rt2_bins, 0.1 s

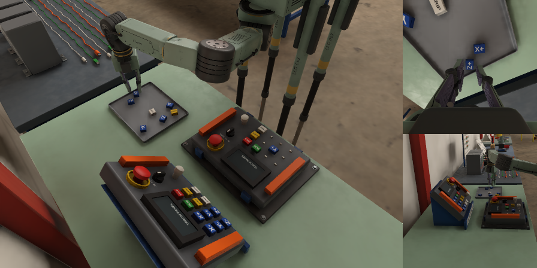R 638 -229 50, 0 0 -100, 85 -52 0, 26. Base. Camera 962 545 716, -41 -49 -77, -74 67 -3

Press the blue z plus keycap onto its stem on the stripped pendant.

0 128 128 125 128 128 128 199 128 128 128
